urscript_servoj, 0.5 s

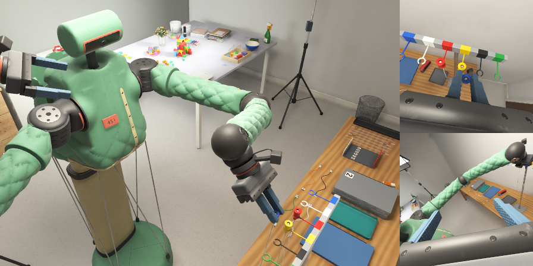R joints 71 65 8 137 -55 83 37, 347 -291 1696, 46 80 -39, 81 -55 -18, 110. L joints 89 9 -67 86 -135 95 63, 907 -168 1454, 70 -4 -72, -7 -100 0, 18. Torso joints 865. Camera 1032 -656 2061, -46 64 -61, 81 58 0
servoj([1.2349, 1.1337, 0.1347, 2.3898, -0.9593, 1.4400, 0.6431]) # right
rq_move(0) # right
servoj([1.5523, 0.1504, -1.1682, 1.5097, -2.3591, 1.6600, 1.0914]) # left
rq_move(214) # left
set_torso([0.865])

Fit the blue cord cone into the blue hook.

servoj([1.2290, 1.1334, 0.1420, 2.3883, -0.9577, 1.4427, 0.6408]) # right
servoj([1.5260, 0.3137, -1.1363, 1.6195, -2.3188, 1.6477, 1.0372]) # left
rq_move(230) # left
